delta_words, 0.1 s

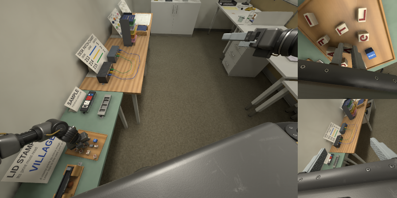R 314 205 419, -46 36 81, 87 37 33, 110. L -435 815 218, 1 100 0, 81 0 58, 21. Camera 845, 0 80 60, 100 0 0

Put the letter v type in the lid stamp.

R right 0 tipaway 0 L up 2 close 4
